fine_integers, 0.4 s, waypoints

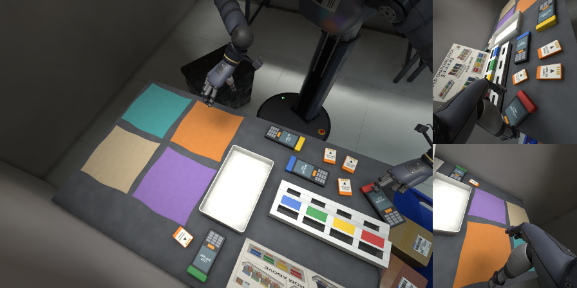R 623 22 200, 0 0 -100, 100 0 0, 96, tips 15 -12 123, 21 106 124, 4 106 125, -13 107 122, -28 104 102. L 349 619 91, 9 20 -98, -92 40 -1, 84, tips 15 3 125, 24 -95 127, 6 -96 125, -10 -40 66, -21 -39 59. Base. Camera 942 512 891, -23 -42 -88, -82 58 -6
62296,2180,20004,22211,22217,-1,9600,1492,-1202,12307,2112,10563,12425,394,10632,12533,-1256,10667,12163,-2816,10435,10224,34887,61898,9118,-16195,24615,1729,8377,1503,298,12456,2369,-9523,12733,595,-9636,12519,-988,-3992,6602,-2123,-3927,5927,0,0,0

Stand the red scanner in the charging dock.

62296,2097,19890,22210,22222,3,9600,1492,-1200,12307,2112,10562,12425,393,10631,12533,-1256,10666,12164,-2816,10434,10224,36309,63401,9220,-17600,23903,1837,8390,1414,272,12446,2352,-10008,12536,605,-9582,12536,-992,-4021,6583,-2193,-3940,5893,0,0,0
